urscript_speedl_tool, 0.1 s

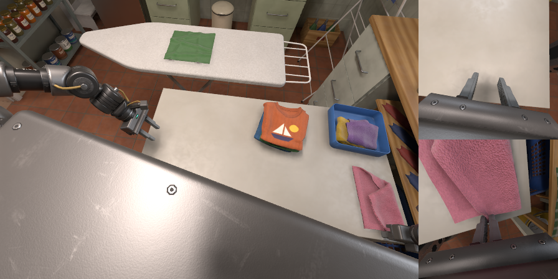R 643 733 -25, 7 100 -1, 98 -7 -20, 6. L -222 640 344, 49 86 -11, -22 0 -98, 43. Base. Camera 1528, 0 90 44, 100 0 0

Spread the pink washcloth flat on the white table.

speedl(in_tool([0.000, 0.000, 0.000, 0.00, 0.00, 0.00]), a=5) # right
rq_move(240) # right
speedl(in_tool([0.000, 0.000, 0.000, 0.00, 0.00, 0.00]), a=5) # left
rq_move(154) # left
set_base([0.000, 0.000, 0.00])
